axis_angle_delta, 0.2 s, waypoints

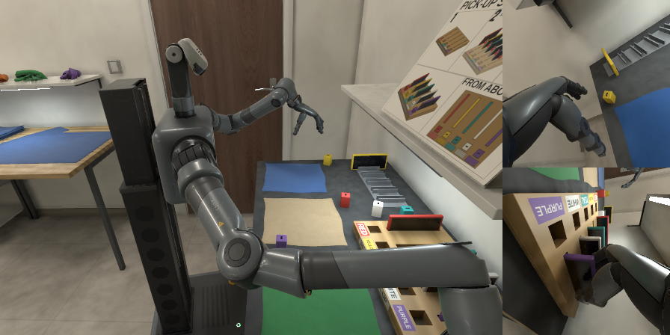R 614 -582 859, 72 -9 -69, 14 99 2, 34, tips 16 21 124, 26 72 125, 6 73 125, -13 40 67. L 549 258 952, 0 0 -100, -100 0 0, 96, tips 17 13 122, 29 -106 123, 6 -107 125, -18 -107 121. Base. Camera 140 -881 1379, 11 89 -45, 99 -15 -5

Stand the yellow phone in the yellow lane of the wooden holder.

right position: -2.0 0.3 2.0; rotation: 0.94 0.35 -0.01 0.5; gripper: 3.5; thumb: 0.0 0.0 0.0; index: 0.0 0.0 0.0; middle: 0.0 0.0 0.0; ring: 0.0 0.0 0.0
left position: -0.1 0.0 0.0
base: 0.0 0.0 0.0
